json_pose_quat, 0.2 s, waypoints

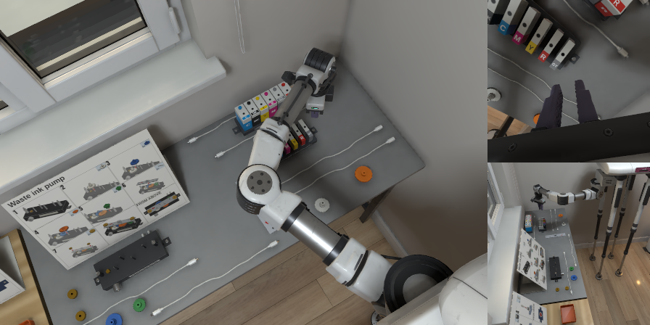R 774 -159 159, -3 -3 -100, 78 -63 -1, 19. Base. Camera 309 246 1245, 37 -12 -92, -49 -87 -8
{"arm": {"position": [0.774, -0.159, 0.159], "rotation": [0.004, 0.901, 0.432, -0.021], "gripper": 0.019}, "base": [0.000, 0.000, 0.000]}

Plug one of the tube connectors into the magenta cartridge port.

{"arm": {"position": [0.806, -0.184, 0.132], "rotation": [0.059, 0.835, 0.538, -0.097]}}
